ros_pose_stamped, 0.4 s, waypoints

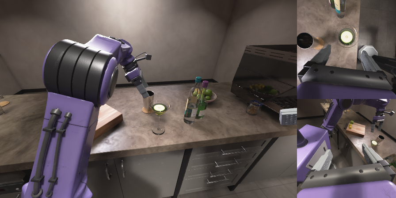R 305 -48 426, -14 88 -46, 90 31 31, 94. L 535 385 284, 29 -36 -89, -77 -63 0, 94. Camera 122 54 552, 68 51 -52, 60 -80 0
right_pose: {position: {x: 0.3050, y: -0.0483, z: 0.4256}, orientation: {x: -0.432, y: -0.738, z: -0.400, w: 0.329}}
right_gripper: {position: 0.0940}
left_pose: {position: {x: 0.5348, y: 0.3849, z: 0.2836}, orientation: {x: 0.877, y: -0.416, z: 0.216, w: 0.103}}
left_gripper: {position: 0.0936}

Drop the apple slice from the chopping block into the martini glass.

finished: true
